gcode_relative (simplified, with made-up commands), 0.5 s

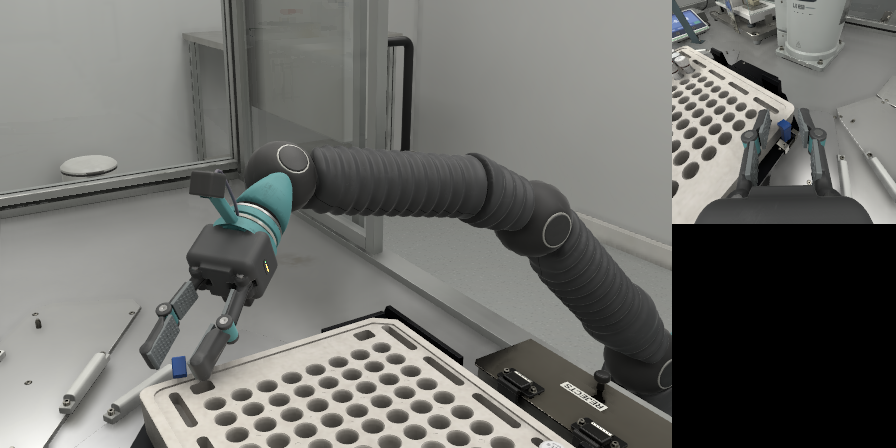R 881 81 919, 72 56 -42, 62 -79 0, 36. Camera 1027 589 1240, -48 -80 -36, -86 52 0

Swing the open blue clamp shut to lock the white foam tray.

G91 G1 X-1.6 Y0.3 Z-1.3 A-0.3 B1.0 C-11.8 S36.2
